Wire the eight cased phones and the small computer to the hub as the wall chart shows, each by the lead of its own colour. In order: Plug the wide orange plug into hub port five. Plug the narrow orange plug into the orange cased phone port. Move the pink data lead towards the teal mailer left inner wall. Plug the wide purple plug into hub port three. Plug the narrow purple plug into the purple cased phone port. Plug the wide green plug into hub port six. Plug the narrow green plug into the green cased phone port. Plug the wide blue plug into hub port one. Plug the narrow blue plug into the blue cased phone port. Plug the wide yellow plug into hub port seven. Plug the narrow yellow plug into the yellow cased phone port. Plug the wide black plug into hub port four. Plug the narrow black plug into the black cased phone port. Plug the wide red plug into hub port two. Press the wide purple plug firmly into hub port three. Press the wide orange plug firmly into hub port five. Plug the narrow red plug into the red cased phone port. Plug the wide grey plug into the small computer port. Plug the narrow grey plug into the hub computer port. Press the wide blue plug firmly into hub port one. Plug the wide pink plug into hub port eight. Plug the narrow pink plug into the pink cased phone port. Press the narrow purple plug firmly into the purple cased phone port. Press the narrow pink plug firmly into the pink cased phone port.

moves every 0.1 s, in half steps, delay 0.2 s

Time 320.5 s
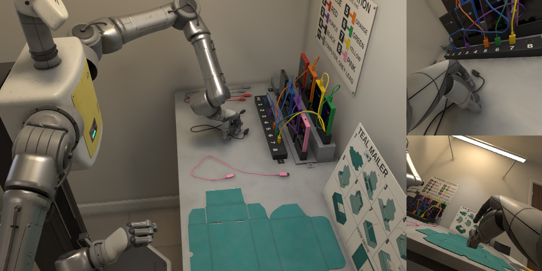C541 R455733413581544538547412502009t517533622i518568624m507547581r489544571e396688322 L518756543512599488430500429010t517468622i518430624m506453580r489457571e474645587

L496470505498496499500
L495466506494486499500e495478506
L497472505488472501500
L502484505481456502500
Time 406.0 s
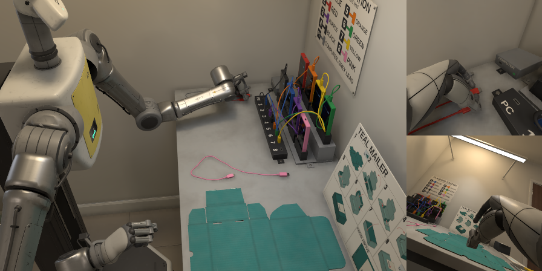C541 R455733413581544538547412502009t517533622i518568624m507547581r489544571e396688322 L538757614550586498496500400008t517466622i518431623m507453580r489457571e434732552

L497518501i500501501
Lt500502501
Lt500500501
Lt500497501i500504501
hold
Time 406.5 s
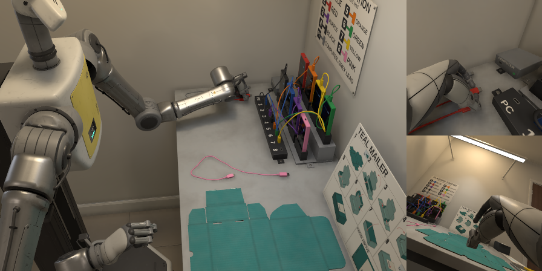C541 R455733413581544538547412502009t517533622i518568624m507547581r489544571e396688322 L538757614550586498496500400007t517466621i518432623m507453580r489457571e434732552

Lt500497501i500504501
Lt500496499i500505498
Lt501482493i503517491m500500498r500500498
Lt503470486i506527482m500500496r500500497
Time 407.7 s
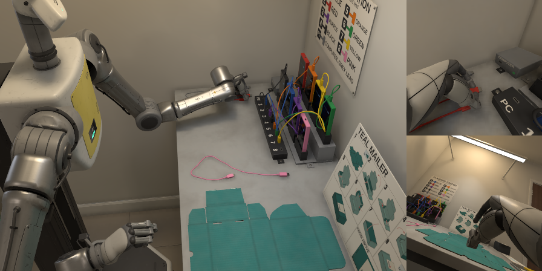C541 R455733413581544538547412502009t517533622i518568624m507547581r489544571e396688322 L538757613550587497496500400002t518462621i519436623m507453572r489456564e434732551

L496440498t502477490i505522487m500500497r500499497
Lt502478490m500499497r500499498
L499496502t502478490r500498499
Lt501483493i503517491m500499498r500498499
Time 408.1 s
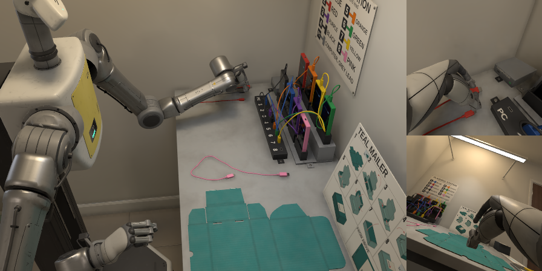C541 R455733413581544538547412502009t517533622i518568624m507547581r489544571e396688322 L538746613550587498496500400002t518462621i519436623m507452568r489455560e436731553

Lt501486495i503514493m500499499
Lt501486495
Lt501486495m500500501r500500501
Lt501486495
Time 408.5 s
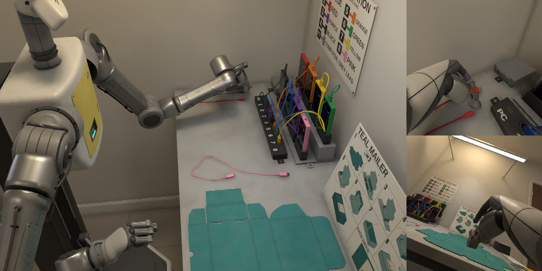C541 R455733413581544538547412502009t517533622i518568624m507547581r489544571e396688322 L538746614550587498496500400003t518463621i520436623m507451566r489453559e436731553

L496498498504504500500t501486495
L494494495513512500500t501486495
L489490490522522499500t501486495
L486488482533530500500t501486495
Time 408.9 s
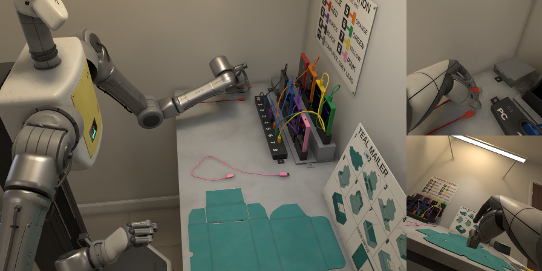C541 R455733413581544538547412502009t517533622i518568624m507547581r489544571e396688322 L538746613550587499493502400003t518463621i520436623m507451567r489453560e435731553

L486486474540536499500t501484494i502516492r500501500
L487488467543540498500t502481492i503519489
L486488465542542500500t502477490i503522487
L486490465542542500500t503474488i504525484e427506539
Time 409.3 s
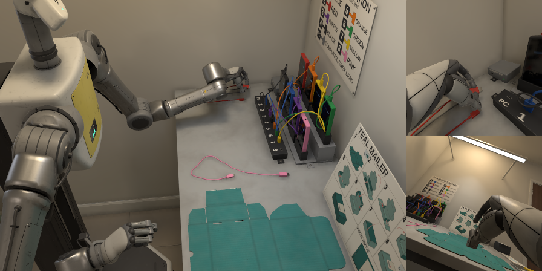C541 R455733413581544538547412502009t517533622i518568624m507547581r489544571e396688322 L535743609551585511468531410003t518463621i520436623m507451567r489453560e421735556

L488492464542544500500t503471485i506527481
L493494464543544502500t504468482i507530478
L495496463543544502500t504468483
L496496461541544502500t504468483
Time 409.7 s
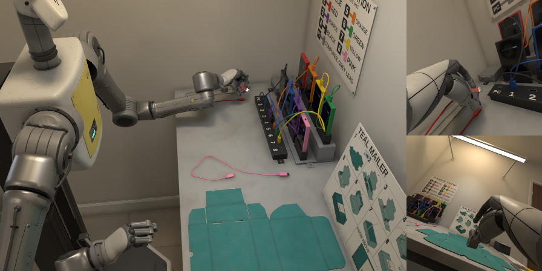C541 R455733413581544538547412502009t517533622i518568624m507547581r489544571e396688322 L533741601554581521443554438002t518462621i519436623m507451567r489454560e407736564

L498498462541544502500t504468483
L502496463541544502500t504468483
L504498464543544502500t504468483
L508500464541544502500t504468483
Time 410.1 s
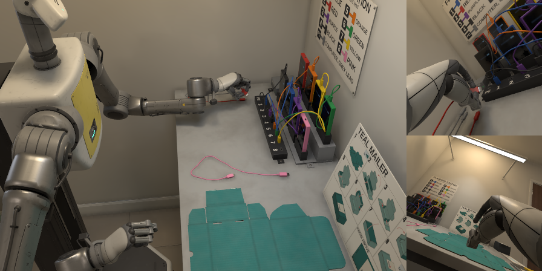C541 R455733413581544538547412502009t517533622i518568624m507547581r489544571e396688322 L534740593560575528429566477002t518462621i519436623m507451567r489454560e399732573

L509500467541544502500t504468483
L513498468541544502500t504468483
L518498471543544502500t504468483
L521500474544544501500t504468483
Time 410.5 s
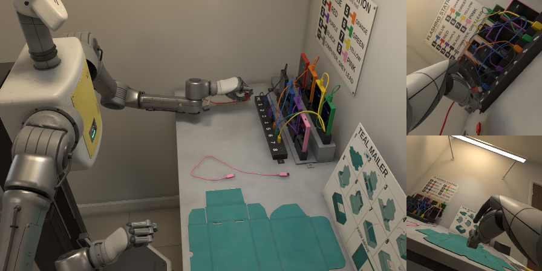C541 R455733413581544538547412502009t517533622i518568624m507547581r489544571e396688322 L536740586568566530427565521002t518462621i519436623m507451567r489454560e398727583

L524502478542544500500t504468483
L525504481542544500500t504468483
L529508485544542501500t504468483
L531510490545542499500t504468483
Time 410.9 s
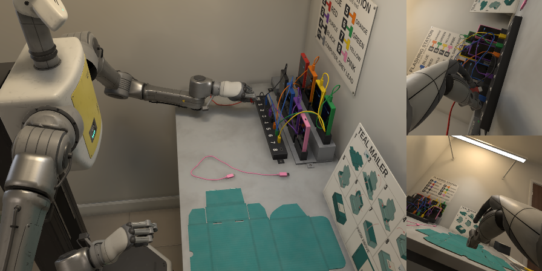C541 R455733413581544538547412502009t517533622i518568624m507547581r489544571e396688322 L542740580577557528440551561002t518462621i519436623m507451567r489454560e403720590

L534510494543542498500t504468483
L537512497543542498500t504468483e559480506
L536510499541540497500t504468483e561480502
L530508501535536496500t504468483e556478502
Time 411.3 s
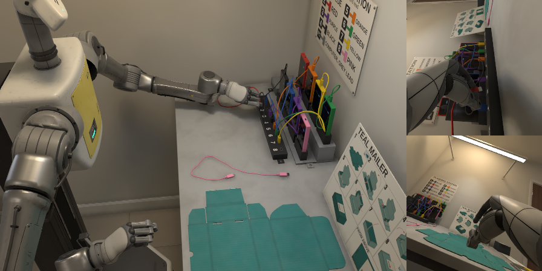C541 R455733414581544538547412502009t517533622i518568624m507547581r489544571e396688322 L548743578584549522460530587002t518462621i519436623m507451567r489454560e411716593

L525504503529528496500t504467482i507531477
L518502504521522497500t504467482
L510500502512514499500t504469484i507530479
L504500500504506500500t503473488i505526484m500500499r500499499
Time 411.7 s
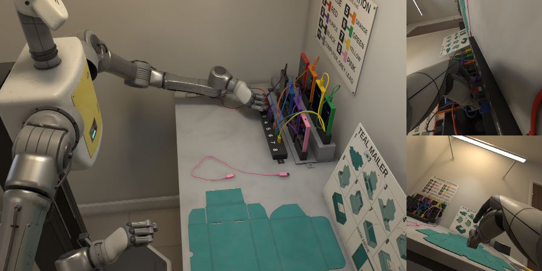C541 R455733414581544538547412502009t517533622i518568624m507547581r489544571e396688322 L555745578590542511485507599002t518462621i519436623m507451567r489454560e424712593

Lt502478491i504522488m500499498r500499498
Lt501483494i503517492
Lt501484494m500499500
Lt502484494m500501501r500500501
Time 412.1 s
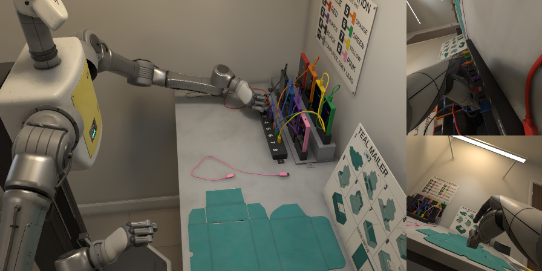C541 R455733413581544538547412502009t517533622i518568624m507547581r489544571e396688322 L556745578591541509488504599003t518462622i519436623m507450566r489453559e425711593

Lt501483494
Lt501483494m500501501
Lt501483493
Lt501483493m500500501
Lt501483493
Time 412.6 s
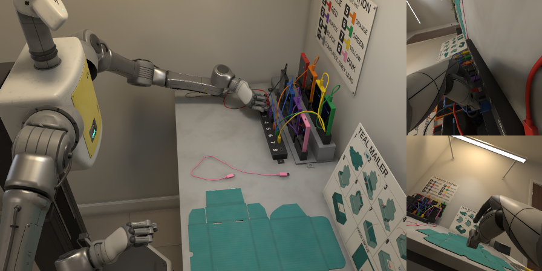C541 R455733413581544538547412502009t517533622i518568624m507547581r489544571e396688322 L556745578591541509488505599003t518463622i519436624m507451567r489453560e425711593

L499500502501498507500t501483493
L499502502504498515500t501483493
L499504502502498514500t501483493
L500508500t502480492i504520489
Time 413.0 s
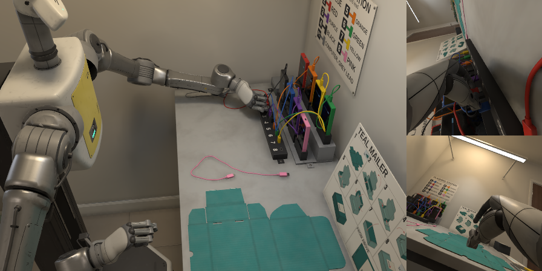C541 R455733413581544538547412502009t517533622i518568624m507547581r489544571e396688322 L556745578588546511486503599003t518463622i519436624m507451568r489453560e426708595

Lt502479491i504521488
L498504499t502480492i504520489
Lt503476489i505523486
Lt503473487i505526483
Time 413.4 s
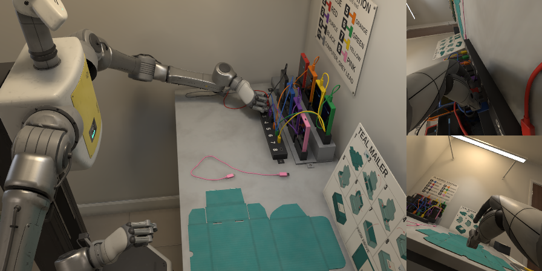C541 R455733413581544538547412502009t517533622i518568624m507547581r489544571e396688322 L556746578587548511486502599003t518463622i519437623m507451568r489453560e427707596

Lt503470485i506529481
Lt504467483i507531478
Lt504465481i507532476
L500500500t504465482
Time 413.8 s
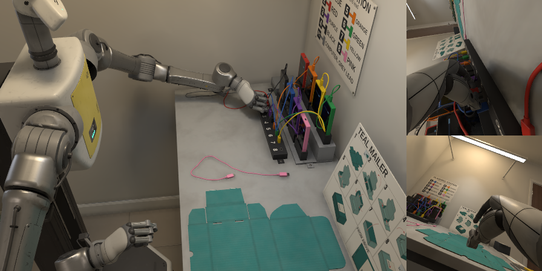C541 R455733413581544538547412502009t517533622i518568624m507547581r489544571e396688322 L556746578587549511486502599002t518462622i519437623m507451568r489453560e427707596

L500496500t504466482
L498494499t504466481
L499494497t504467482i507532477
L499496497t503472486i506528482m500500499
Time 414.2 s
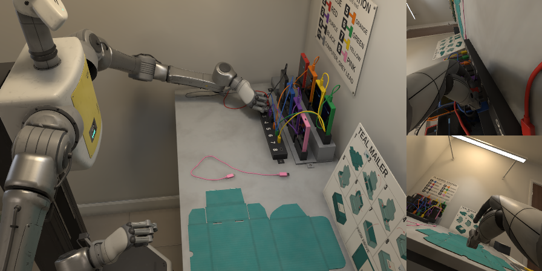C541 R455733414581544538547412502009t517533622i518568624m507547581r489544571e396688322 L556746578587549511486502599002t518462622i519436624m507451568r489453560e427707596

L499502497t502477490i504524486m500499498r500499498
L498506499t502482493i504519490
Lt501484494i503517491r500500499
Lt502480492i504520489m500501501r500500501
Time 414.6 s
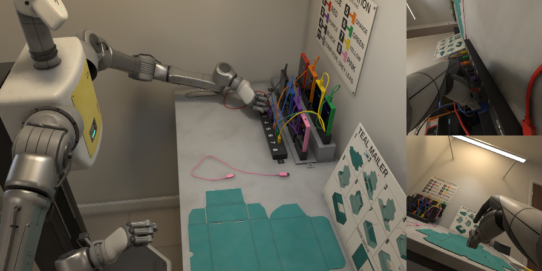C541 R455733413581544538547412502009t517533622i518568624m507547581r489544571e396688322 L556746578587548511486502599003t518462622i519436624m507450566r489452559e427707596

Lt502476489i505524486
Lt503473487i506526483r500500501
L500504500t504468483i507531478m500500501r500501501
L500508500498500504500t505465480i508533475
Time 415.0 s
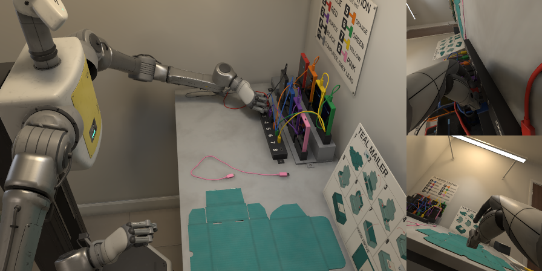C541 R455733413581544538547412502009t517533622i518568624m507547581r489544571e396688322 L556747578587548511486502599002t518462622i519436624m507451567r489452559e427707596

L500512500t505465480
L500516500498498504500t505465481
L500520500t505465481
L500522500t504466481
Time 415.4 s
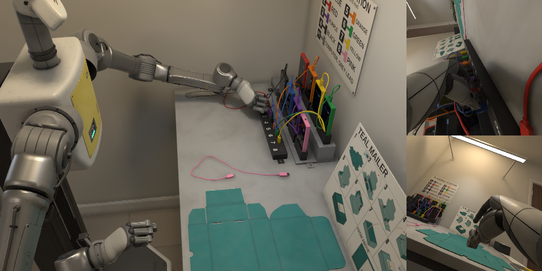C541 R455733413581544538547412502009t517533622i518568624m507547581r489544571e396688322 L556747578586550511485503599002t518462622i519436624m507451567r489453560e428707596

L500524500t504466481
Lt504466481
Lt504466481
Lt504466481i508533475
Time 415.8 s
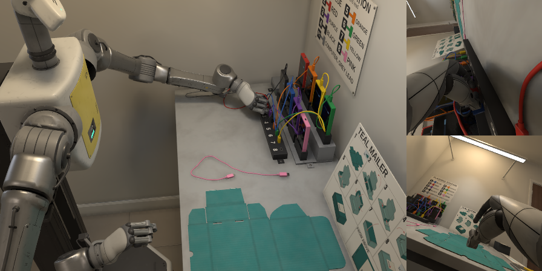C541 R455733413581544538547412502009t517533622i518568624m507547581r489544571e396688322 L556749578586550511485504599002t518462622i519436624m507451567r489453560e428708595

Lt504466481
L498512499t504468483i507531478m500500501r500500501
L497504501t502480491i504520488m500501505r500502504
L496500500t500497498i501503497m500502508r500501506
L496498498500500500500t499505500i499496500m500503509r500503508
L494498499t499506500i498495500m500501508r500502507
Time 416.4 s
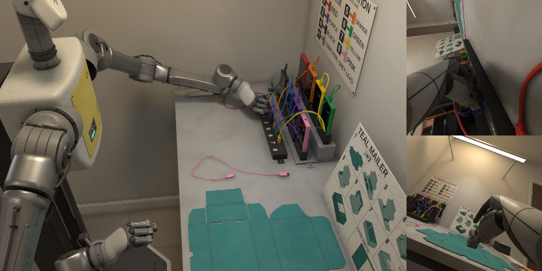C541 R455733413581544538547412502009t517533622i518568624m507547581r489544571e396688322 L556748578586551511485504599002t518462622i519436624m507452572r489455564e428707596

L486492498t499505501i499495501m500500502r500501505
L478482494i499496500m500499502
L472474485t500500501i500499500m500499502
L475472473t500499500i500501500
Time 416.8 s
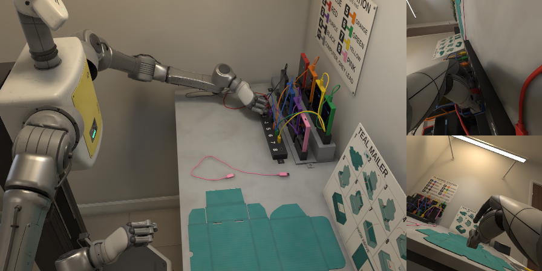C541 R455733414581544538547412502009t517533622i518568624m507547581r489544571e396688322 L554747578586550511485504599010t517468622i518431624m507454578r489457571e425707597

L491474458
L510482456
L525492465
L529498480
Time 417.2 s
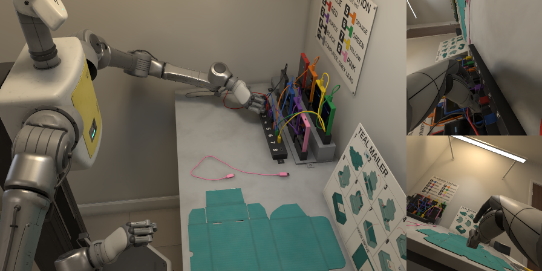C541 R455733414581544538547412502009t517533622i518568624m507547581r489544571e396688322 L552742570586550511485503599009t517467622i518431624m507453580r489456571e423704600

L524500491
L516498499
hold
hold
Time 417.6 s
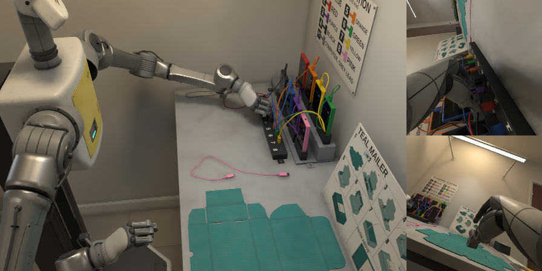C541 R455733413581544538547412502009t517533622i518568624m507547581r489544571e396688322 L557742568586550511485504599009t517467622i518431624m507453580r489456571e429704598

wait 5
Lt501496500i501504500
Lt501495500i501505500
Lt501495500i501505500
Lt501495500i500505500
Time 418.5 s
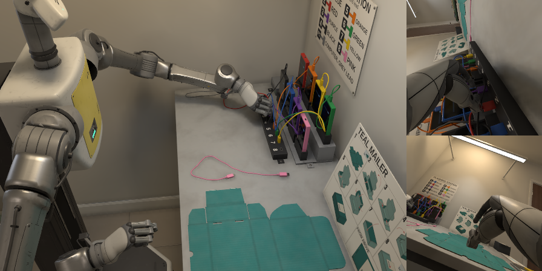C541 R455733413581544538547412502009t517533622i518568624m507547581r489544571e396688322 L557742568586550511485504599007t517466622i518433624m507453580r489456571e429704598

Lt501492497i501508496m500500499r500500499
Lt500499500i500501500m499500500r500500501
Lt500495498i500504498r501500500
L499498497t501487495i502510495m500500497r500500498
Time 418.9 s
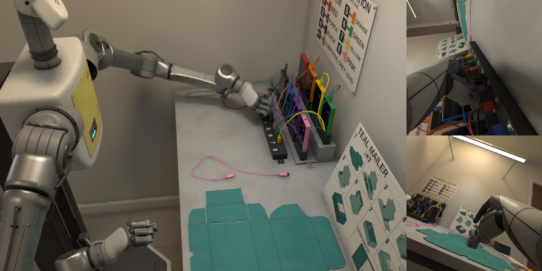C541 R455733414581544538547412502009t517533622i518568624m507547581r489544571e396688322 L557742568586550511485504599000t518460622i519440622m507453580r489456571e429704598

Lt502480491i503518490r500500497
Lt502480491m500500496r500500497
Lt502481492i503516491m500500497r500500497
Lt501487495i501512494m500500497r500500497
L499502502t501491497i501508496m500500497r500500497
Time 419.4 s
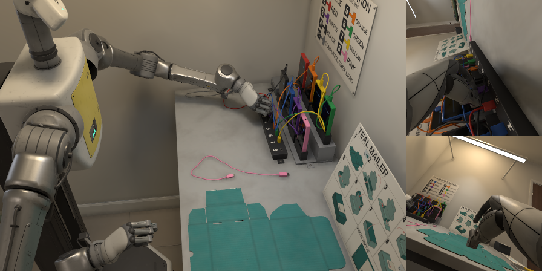C541 R455733413581544538547412502009t517533622i518568624m507547581r489544571e396688322 L558742568586550511485504599000t519457621i521442622m507453576r489456568e429704598

L497504501t501493497i501506497m500500497r500499497
L498514499t500496498i498504498m500500497r500499497
L498516499t500497499i498503499m500500497r500499497
L498518499t500498500i499502500m500499497r500499498
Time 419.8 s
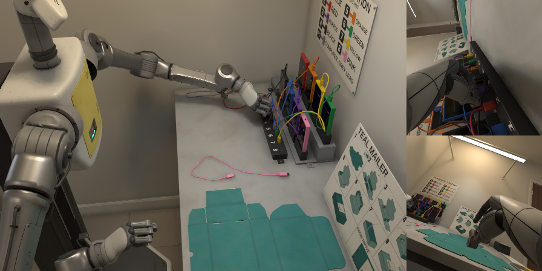C541 R455733413581544538547412502009t517533622i518568624m507547581r489544571e396688322 L557742568586550511485504599000t519457622i521442623m507453572r489456564e429705597

L499522502i500501500m500499499r500499500
L500524500t500498500m500500501r500500501
L500528500i500499500m500500503r500500502
Lm500501504r500501503
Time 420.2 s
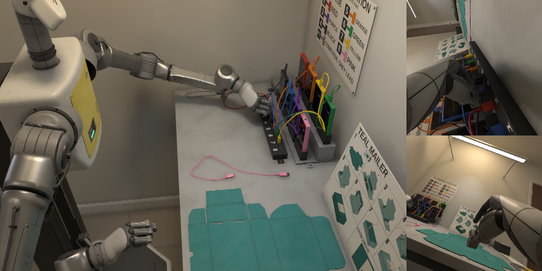C541 R455733413581544538547412502009t517533622i518568624m507547581r489544571e396688322 L557743568586550511485504599000t518458621i520443622m507452570r489455562e429705597

Lt500496500i500501500m500500503
L500528500t501493499i501505499m500500501r500500501
Lt501488497i502509496m500499498r500499498
Lt501485495i502511494m500500497r500499497
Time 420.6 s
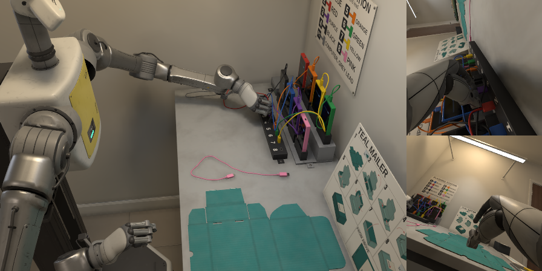C541 R455733413581544538547412502009t517533622i518568624m507547581r489544571e396688322 L557743568586549511485504599000t518458621i520443622m507453573r489455565e429705596

L500522500t501492498i501506497m500500499r500500499
L498508499t500499500i500501500m500501502r500501502
L498500499t500501500i500499500m500500502
L499498497
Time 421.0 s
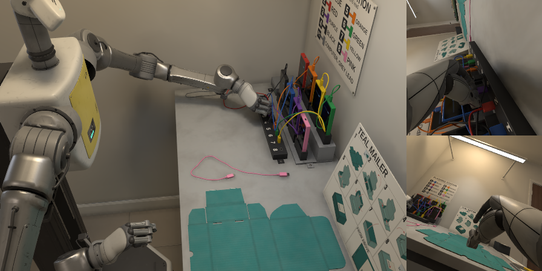C541 R455733413581544538547412502009t517533622i518568624m507547581r489544571e396688322 L557743568586550511485503599000t518458621i520443622m507453572r489455564e429705597

L495498497t500502500i500498500
L484496497i500498500
L470492493t499505500i499494500
L459490483t499507500i499492501m500500502r500501503
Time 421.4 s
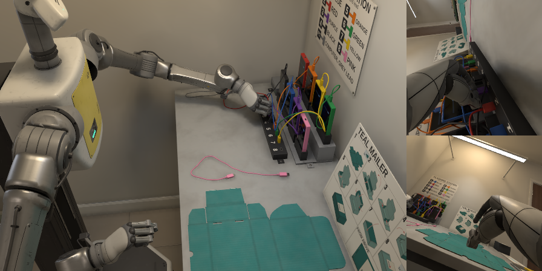C541 R455733413581544538547412502009t517533622i518568624m507547581r489544571e396688322 L556743567586551511485504599000t518460621i520441622m507453573r489455565e428704598

L455492473t499505501i499492502m500501504r500501504
L461494460m500502504r500501504
L473498450t500501501i499498501m500500505r500500503
L487500443
